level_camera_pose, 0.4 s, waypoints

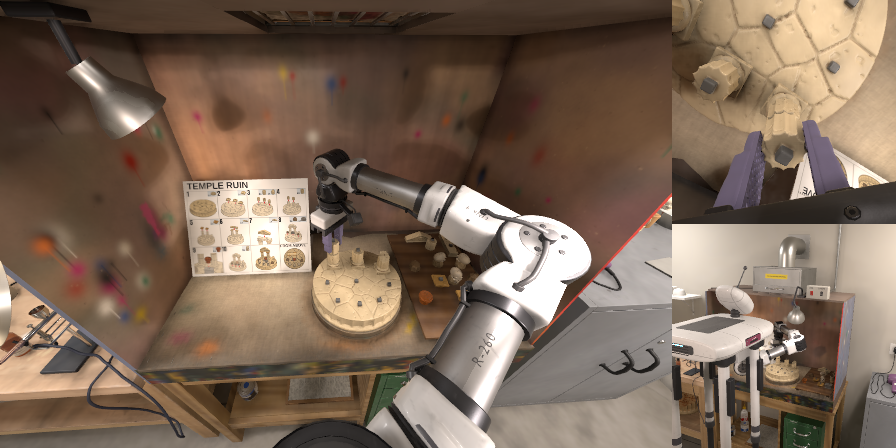R -8 411 464, 0 100 1, -64 1 -77, 32. Base. Head -2 36. Camera 1432, 0 59 80, 100 0 0
R498603366500600501436501423032 B500500500 E500500

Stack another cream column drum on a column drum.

R498604366500600501436501423042
